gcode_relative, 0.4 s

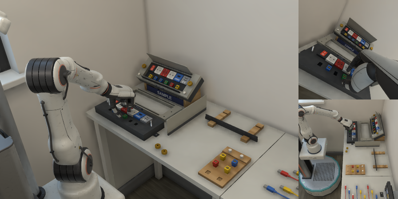R 482 233 75, 10 1 -100, 99 -4 10, 17, tips 22 40 176, 22 96 178, 10 63 93, -14 59 83, -31 58 75. Base. Camera -303 -835 929, 57 64 -52, 71 -70 -8

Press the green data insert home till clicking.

G91 G1 X26.7 Y-1.7 Z-10.3 A-1.1 B-2.6 C0.1 S22.5
M100 (index) 0.0 -1.1 0.0
M100 (middle) -1.1 -0.6 8.4
M100 (ring) 0.2 -1.2 6.5
M100 (little) 0.2 -1.3 4.5
